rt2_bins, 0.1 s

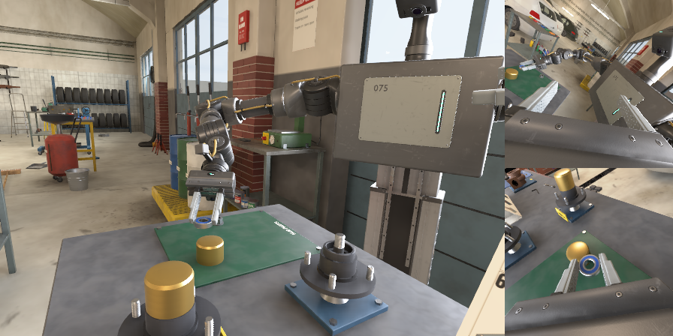R 538 -305 68, 70 43 -57, 52 -85 0, 39. L 349 159 357, -29 -95 -7, -89 24 38, 110. Base. Camera 963 131 314, -79 -57 -21, -59 81 3

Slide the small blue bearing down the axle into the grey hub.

0 127 140 143 128 128 130 192 128 128 128 128 128 128 0 128 128 128
